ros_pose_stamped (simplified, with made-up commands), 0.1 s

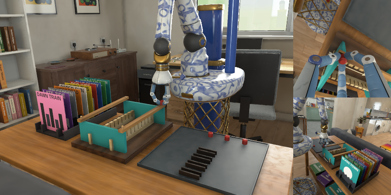R 325 -40 133, 1 -1 -100, 100 0 1, 12, tips 0 -12 144, 12 7 145, -14 7 145. Base. Camera 1284 512 502, -79 -53 -30, -54 84 -4
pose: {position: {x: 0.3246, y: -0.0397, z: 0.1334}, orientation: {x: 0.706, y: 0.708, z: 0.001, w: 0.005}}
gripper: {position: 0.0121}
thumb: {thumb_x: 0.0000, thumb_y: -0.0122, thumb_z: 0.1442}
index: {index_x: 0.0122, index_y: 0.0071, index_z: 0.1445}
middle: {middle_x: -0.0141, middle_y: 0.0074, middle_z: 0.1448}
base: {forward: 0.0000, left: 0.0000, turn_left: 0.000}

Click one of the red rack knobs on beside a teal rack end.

pose: {position: {x: 0.3251, y: -0.0398, z: 0.1278}, orientation: {x: 0.705, y: 0.709, z: 0.001, w: 0.004}}
gripper: {position: 0.0000}
thumb: {thumb_x: 0.0000, thumb_y: -0.0007, thumb_z: 0.1383}
index: {index_x: -0.0028, index_y: -0.0019, index_z: 0.1350}
middle: {middle_x: 0.0023, middle_y: -0.0016, middle_z: 0.1354}
